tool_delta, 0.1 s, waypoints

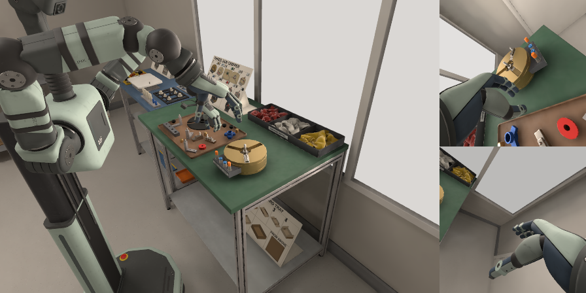R -29 304 602, 0 100 0, 100 0 6, 81, tips 13 -10 103, 18 89 104, 3 89 105, -11 90 102. L -83 634 1142, 0 100 0, -80 0 60, 28, tips 13 -19 105, 20 -59 105, 5 -60 105, -8 -34 56. Base. Camera 762, -4 54 84, 100 7 0

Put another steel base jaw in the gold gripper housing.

R500500500 L492525505500500511499t501500500i500500500m500500500r500500500 B500500500
